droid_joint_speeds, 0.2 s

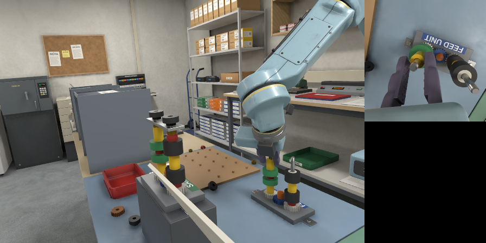R joints -4 45 -11 88 -35 87 -55, 554 -75 113, -43 -25 -87, -50 87 0, 22. Torso joints 533. Camera 981 324 344, -42 -88 -22, -89 45 -8

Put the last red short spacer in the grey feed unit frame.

[0.04, -0.01, 0.02, -0.30, -0.12, 0.29, -0.29, 0.71, 0.000]
